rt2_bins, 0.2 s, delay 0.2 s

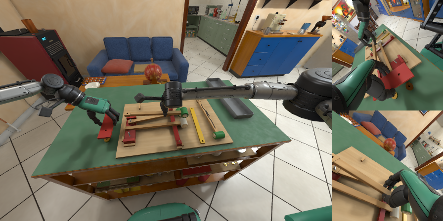R 513 -66 105, 7 0 -100, 99 -9 7, 13, tips 15 32 124, 24 59 126, 6 60 125, -10 42 56, -22 42 51. L 491 196 91, 0 -2 -100, 0 100 -2, 45, tips 15 -17 125, 23 -77 125, 6 -78 125, -10 -43 56, -22 -42 51. Base. Head -8 37. Camera 147 -12 484, 70 -11 -71, -14 -99 2

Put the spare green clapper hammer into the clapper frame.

0 107 128 117 129 128 125 254 128 128 128 128 128 128 128 128 128 128 128 128 128 128 128 128 128 128 128 128 128 173 128 128 128 128 128 128 128 128 128 128 128 128 128 128 128 128 128 128 128 128
